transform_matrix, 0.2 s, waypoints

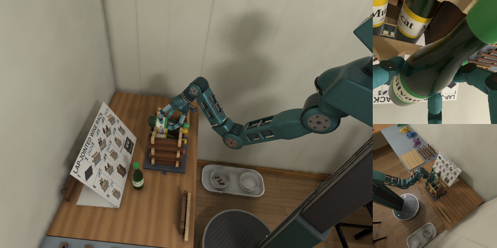R 567 220 286, 12 63 -77, -67 62 41, 47, tips 0 -48 152, 21 12 149, -19 11 149. Base. Camera 18 706 1026, 47 -53 -71, -68 -73 10
matrix: -0.733 -0.670 0.117 0.567 -0.468 0.622 0.628 0.220 -0.493 0.406 -0.769 0.286; gripper: 0.047; thumb: 0.000 -0.048 0.152; index: 0.021 0.012 0.149; middle: -0.019 0.011 0.149
base: 0.000 0.000 0.000

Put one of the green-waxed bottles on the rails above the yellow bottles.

matrix: -0.730 -0.673 0.115 0.567 -0.472 0.619 0.628 0.220 -0.494 0.405 -0.769 0.286; gripper: 0.032; thumb: 0.000 -0.005 0.135; index: 0.004 -0.014 0.134; middle: -0.014 -0.011 0.142
